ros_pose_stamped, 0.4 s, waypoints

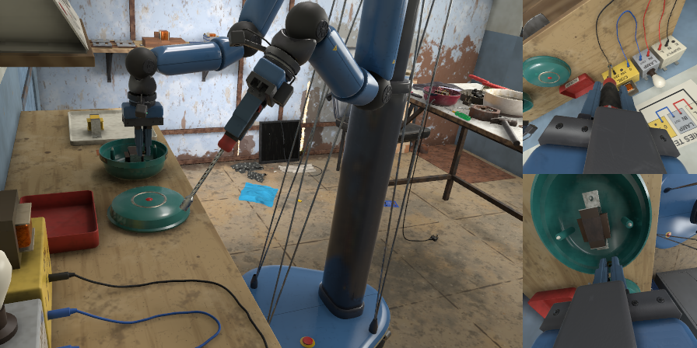R 551 -42 885, 0 0 -100, -100 -1 0, 9. L 450 375 1082, 59 16 -79, 42 78 47, 33. Base. Camera 710 1100 1350, -36 -84 -41, -93 36 8
right_pose: {position: {x: 0.5508, y: -0.0417, z: 0.8847}, orientation: {x: -0.712, y: 0.702, z: 0.000, w: 0.002}}
right_gripper: {position: 0.0091}
left_pose: {position: {x: 0.4495, y: 0.3749, z: 1.0822}, orientation: {x: 0.284, y: 0.903, z: 0.174, w: 0.272}}
left_gripper: {position: 0.0329}
base: {forward: 0.0000, left: 0.0000, turn_left: 0.000}

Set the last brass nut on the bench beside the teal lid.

right_pose: {position: {x: 0.4873, y: 0.0021, z: 0.8710}, orientation: {x: -0.710, y: 0.704, z: 0.001, w: 0.000}}
right_gripper: {position: 0.0001}
left_pose: {position: {x: 0.4487, y: 0.3759, z: 1.0827}, orientation: {x: 0.291, y: 0.901, z: 0.175, w: 0.271}}
left_gripper: {position: 0.0002}
base: {forward: -0.0004, left: -0.0004, turn_left: -0.001}
